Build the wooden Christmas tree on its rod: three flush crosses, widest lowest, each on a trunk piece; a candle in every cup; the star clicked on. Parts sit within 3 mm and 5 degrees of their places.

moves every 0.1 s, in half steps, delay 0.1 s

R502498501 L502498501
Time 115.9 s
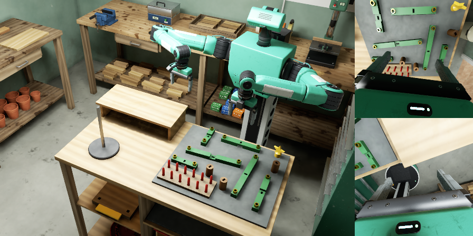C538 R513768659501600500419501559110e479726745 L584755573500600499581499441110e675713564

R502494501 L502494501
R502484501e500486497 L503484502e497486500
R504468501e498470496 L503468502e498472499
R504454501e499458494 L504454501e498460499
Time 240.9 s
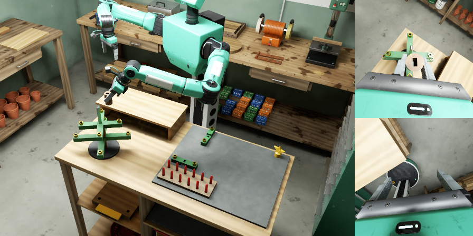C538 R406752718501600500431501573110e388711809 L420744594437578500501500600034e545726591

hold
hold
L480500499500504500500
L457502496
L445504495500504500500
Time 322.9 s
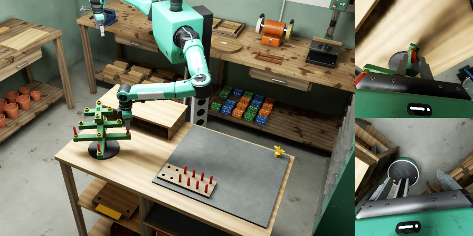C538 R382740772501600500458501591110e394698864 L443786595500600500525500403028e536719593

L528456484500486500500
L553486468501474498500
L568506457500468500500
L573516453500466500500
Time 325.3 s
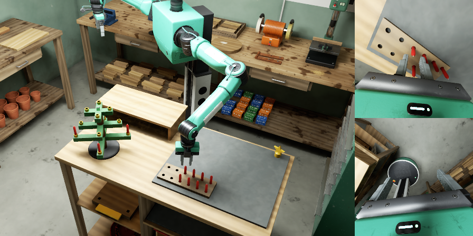C538 R382740772501600500458501591110e394698864 L520805544500600500600500501028e578712607

hold
hold
L500496503
hold
L498496503
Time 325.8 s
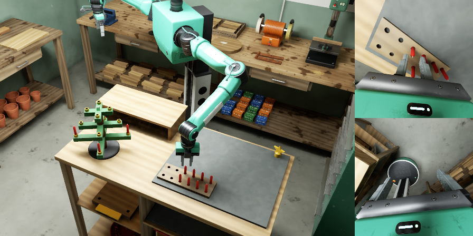C538 R382739772501600500458501591110e394698864 L520805544500600500600500501028e578712607

L498496503
hold
hold
L500516503
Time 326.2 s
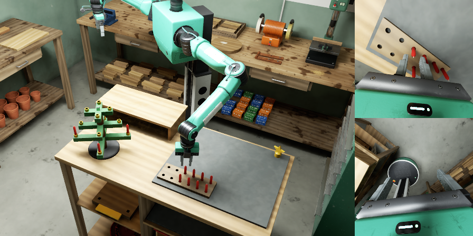C538 R382740772501600500458501591110e394698864 L520805544500600500600500501028e578712607

L500534503
L500542503
L500540503
L500532503
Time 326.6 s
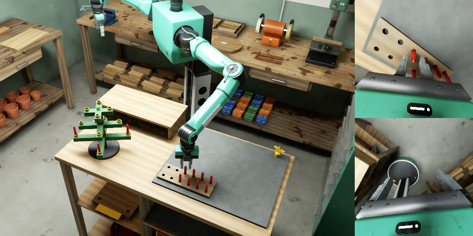C538 R382740772501600500458501591110e394698864 L520813544500600500600500501028e574713605

L500522503
L502512504
hold
hold
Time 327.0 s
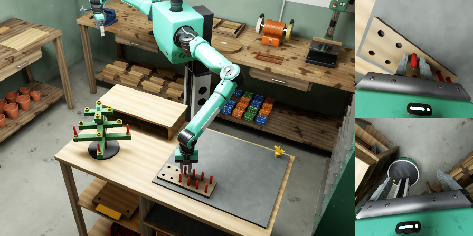C538 R382740772501600500458501591110e394698864 L520817545500600500600500501028e573713604

hold
L500496503500502500472
hold
hold
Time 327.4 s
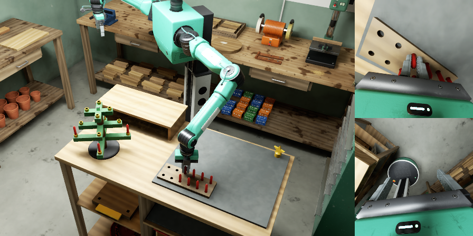C538 R382740772501600500458501591110e394698864 L520817545500600500600500500011e573713604

hold
L500482503
L500456503
L498434503
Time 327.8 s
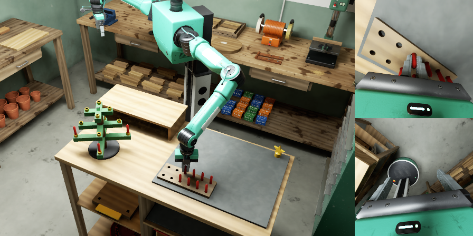C538 R382740772501600500458501591110e394698864 L520813545500600500600500500011e575713605

L494422508500504500500
L475422518500512500500e520500511
L452430531500520500500
L431442542500528500500
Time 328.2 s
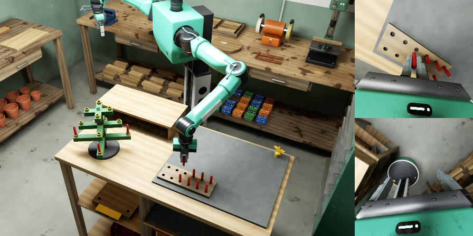C538 R383739772501600500458501591110e394698864 L514797548500600499600500492011e579712608

L419456550500534500500
L415464552500538500500
L415464552502538501500
L415462552502538501500
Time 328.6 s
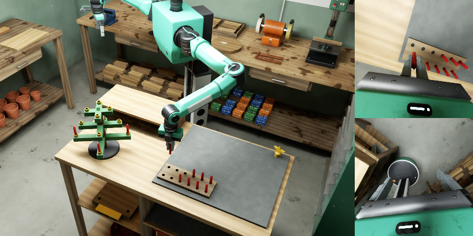C538 R382740772501600500458501591110e394698864 L493788560500600500592500462011e574713605

L416462553500536500500
L416464553500536500500
L413464554500538500500
L415464552500536500500
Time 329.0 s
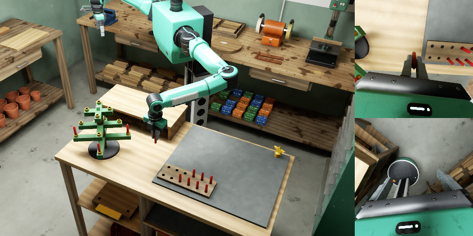C538 R382740772501600500458501591110e394698864 L477781569500600500580500440011e564714600

L415464552500536500500
L415464552500538500500
L416464553500538500500
L416462553500536500500e422500479
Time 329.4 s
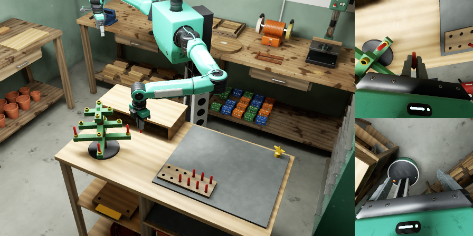C538 R382740772501600500458501591110e394698864 L455773582500600500558500418011e550716595

L415462552502536501500e418494483
L416462551502536501500
L419466550500536500500
L435480543499530502500
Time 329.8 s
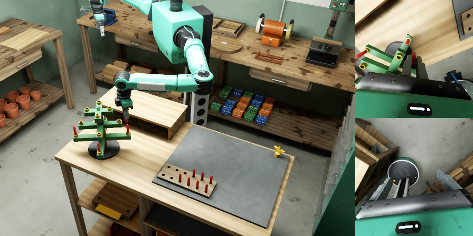C538 R382740772501600500458501591110e394698864 L437765592500600500534500406011e532715592

L456502529499520502500
L478510515500510500500
L495506506
hold
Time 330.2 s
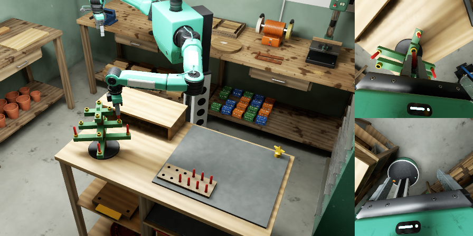C538 R382740772501600500458501591110e394698864 L433767595500600500527500404011e526716592

hold
hold
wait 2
L502500501
hold
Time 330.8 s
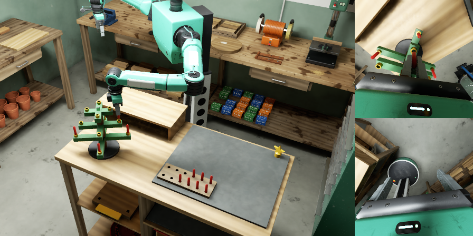C538 R382740772501600500458501591110e394698864 L433767595500600500527500404011e526716592

hold
L503498502
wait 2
L502504501
L500512503
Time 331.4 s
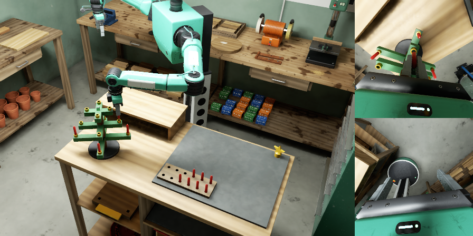C538 R382740772501600500458501591110e394698864 L433768595500600500527500404011e526716592

L502518504
L503520502499500502500
L502520501
L502518501
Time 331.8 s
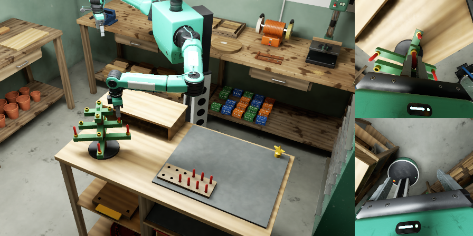C538 R382740772501600500458501591110e394698864 L433772595500600500527500404011e526718592

L503510502
hold
hold
L502498501500500500517
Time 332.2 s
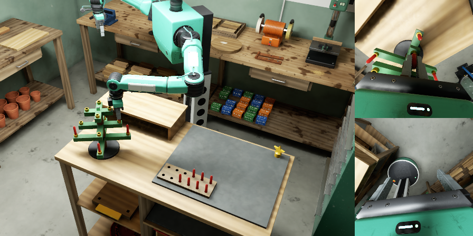C538 R382740772501600500458501591110e394698864 L433774595500600500527500404011e526718592

hold
hold
hold
L500484503
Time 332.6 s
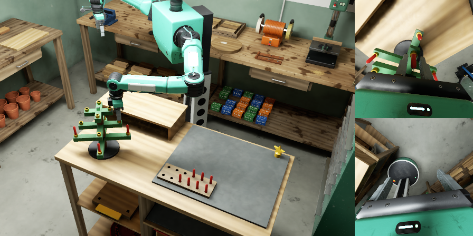C538 R382740772501600500458501591110e394698864 L433774595500600500527500404028e526718592

L500460503
L502440501
L503428502
L512434494500496500500
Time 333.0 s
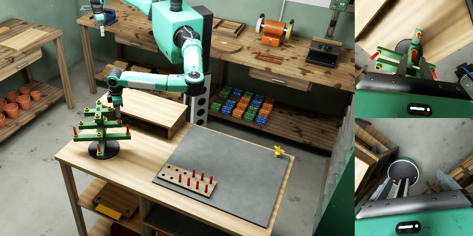C538 R382740772501600500458501591110e394698864 L433763595500600500527500404028e526716592

L529450480500488500500
L548480462500478500500
L567516448500470500500
L577538442500466500500
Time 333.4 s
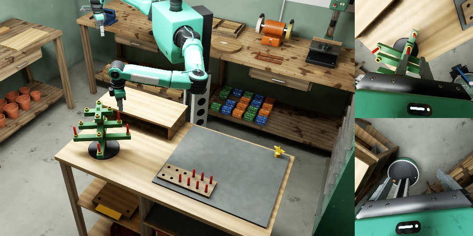C538 R382740772501600500458501591110e394698864 L442758588499600500542500409028e535715593

L579544440500464500500
L579544440500464500500
L577542442500464500500
L577542442500464500500
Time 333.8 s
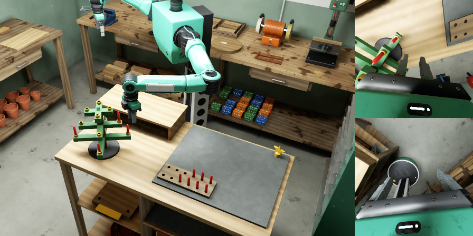C538 R382739772501600500458501591110e394698864 L457767576499600500562500422028e550716595

L577542442500466500500
L577542442500466500500
L577542442498464499500
L577542442498464499500
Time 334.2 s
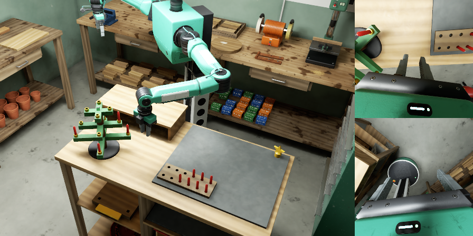C538 R382740772501600500458501591110e394698864 L474777562500600500581501441028e561715599

L577542442500466500500
L577542442500464500500
L576540440500464500500
L575540442500466500500
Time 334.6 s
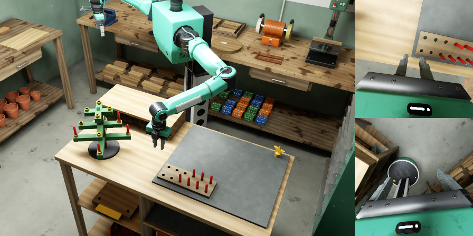C538 R382740772501600500458501591110e394698864 L491787549500600500594500465028e567714601

L577542442497466500500
L576542443497464500500
L575540445498466499500
L558542457500474500500
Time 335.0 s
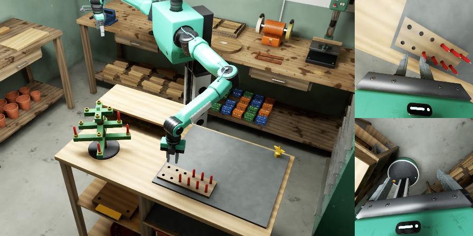C538 R382739772501600500458501591110e394698864 L509798534500600500600500494028e567714601

L530544478500486500500
L511532493498494499500
L504514501
hold
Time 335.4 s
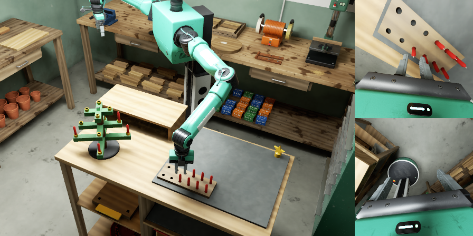C538 R382740772501600500458501591110e394698864 L513805531500600500600500501028e565715600

hold
L500496503
hold
hold
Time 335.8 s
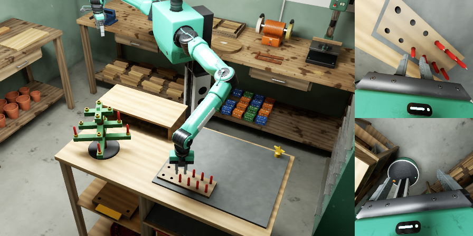C538 R382740772501600500458501591110e394698864 L513805531500600500600500501028e565715600

L498496503
hold
hold
hold
L502516504
